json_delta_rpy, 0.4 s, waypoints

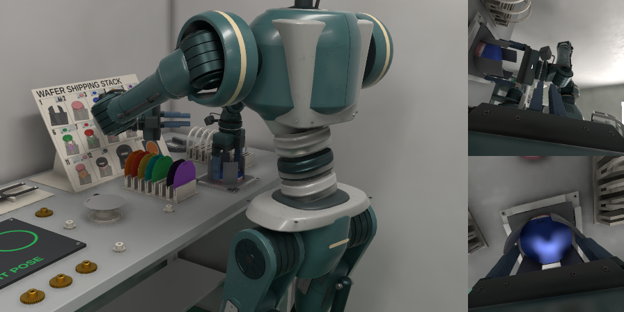R 389 -104 35, 5 0 -100, 35 -94 2, 110. L 458 -6 185, -57 -82 1, 1 1 100, 12. Base. Camera -782 848 533, 74 -61 -29, -63 -77 4

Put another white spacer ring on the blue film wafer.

{"right": {"position": {"x": -0.2, "y": 0.0, "z": 13.9}, "rotation": {"roll": -0.1, "pitch": 0.0, "yaw": 0.0}}, "left": {"position": {"x": -1.0, "y": 4.9, "z": -0.4}, "rotation": {"roll": 1.2, "pitch": -2.4, "yaw": 0.0}}, "base": {"forward": -0.1, "left": 0.0, "turn_left": 0.0}}
